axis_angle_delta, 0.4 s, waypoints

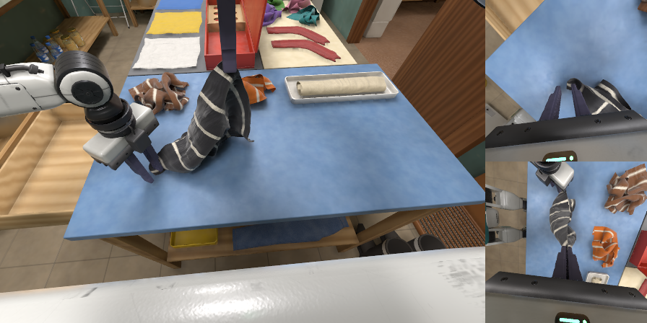R 492 -13 1052, 0 0 -100, 100 1 0, 2. L 418 197 822, 0 0 -100, 87 -50 0, 26. Base. Head -5 56. Camera 141 -6 1252, 56 -5 -83, -9 -100 0

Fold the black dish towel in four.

right position: -0.1 0.0 0.2; rotation: 0.01 0.05 -1.00 0.1; gripper: 0.1
left position: -1.0 0.8 1.3; rotation: 0.01 -0.01 -1.00 4.0; gripper: 3.3
base: 0.0 0.0 0.0
